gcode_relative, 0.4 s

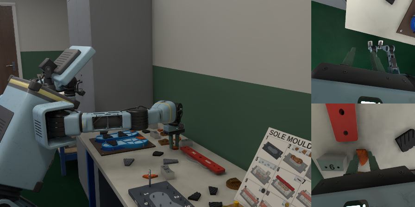R 660 -356 10, -1 -1 -100, -99 11 1, 28. L 362 250 124, 0 0 -100, -28 -96 0, 44. Base. Camera -440 -1464 584, 64 74 -21, 75 -66 -1

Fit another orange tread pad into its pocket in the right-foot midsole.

T1 G91 G1 X-12.2 Y10.3 Z41.0 A0.0 B0.0 C0.0 S23.6
